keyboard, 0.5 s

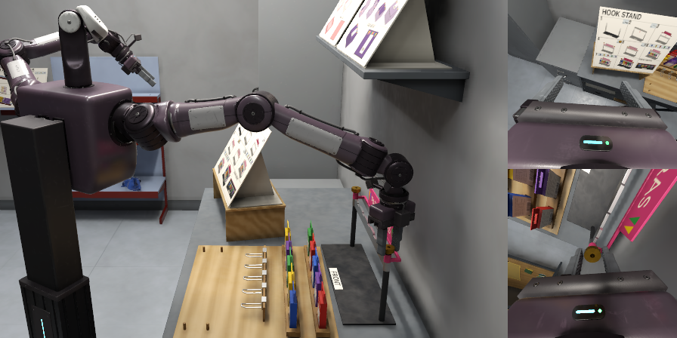R 336 604 1107, 0 100 -1, 87 1 49, 37. L -398 317 1928, 68 72 16, 23 0 -97, 110. Base. Camera 827, 0 33 94, 100 0 0

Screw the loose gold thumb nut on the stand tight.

R> q58
